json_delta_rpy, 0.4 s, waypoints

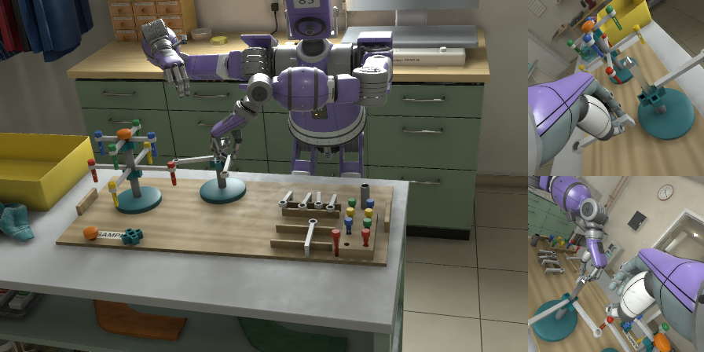R 348 -351 304, 31 21 -93, 76 53 37, 22, tips 15 29 124, 24 66 126, 6 65 126, -10 40 66. L 476 -190 167, 3 0 -100, -16 99 0, 6, tips 15 -37 124, 23 -57 126, 6 -58 125, -10 -42 56. Base. Camera 1936 301 934, -85 -23 -48, -22 97 -9

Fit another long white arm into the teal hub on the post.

{"right": {"position": {"x": -0.2, "y": 0.0, "z": 0.1}, "thumb": {"thumb_x": 0.1, "thumb_y": 0.0, "thumb_z": 0.0}, "index": {"index_x": 0.0, "index_y": 0.1, "index_z": 0.0}, "middle": {"middle_x": 0.5, "middle_y": 0.4, "middle_z": 0.0}, "ring": {"ring_x": 0.1, "ring_y": -0.2, "ring_z": -0.8}}, "left": {"position": {"x": -31.1, "y": -48.2, "z": 7.1}, "rotation": {"roll": 0.1, "pitch": -0.1, "yaw": 1.5}, "grip": 0.00, "thumb": {"thumb_x": 2.3, "thumb_y": -19.0, "thumb_z": -7.1}, "index": {"index_x": -1.7, "index_y": 10.2, "index_z": -4.0}, "middle": {"middle_x": -0.4, "middle_y": 9.2, "middle_z": -4.0}, "ring": {"ring_x": 0.1, "ring_y": 0.8, "ring_z": 0.5}}}
